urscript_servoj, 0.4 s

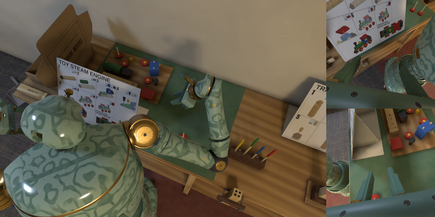R joints -38 40 96 135 -111 134 -86, 218 -430 234, 43 42 -80, 70 -72 0, 30. L joints 78 69 -57 134 -86 76 -56, 369 143 218, -5 -71 -70, -100 7 0, 84. Torso joints 241. Base. Camera -233 -185 1131, 42 -18 -89, -40 -91 -1
servoj([-0.6666, 0.6972, 1.6757, 2.3558, -1.9323, 2.3449, -1.4951]) # right
rq_move(185) # right
servoj([1.3545, 1.2126, -0.9881, 2.3396, -1.5010, 1.3294, -0.9810]) # left
rq_move(60) # left
set_torso([0.241])
set_base([0.000, 0.000, 0.0000])

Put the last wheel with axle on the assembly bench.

servoj([-0.4232, 0.9636, 1.3168, 2.3102, -2.0119, 2.1141, -1.0919]) # right
servoj([1.3513, 1.2128, -0.9901, 2.3389, -1.5018, 1.3270, -0.9829]) # left
set_torso([0.242])
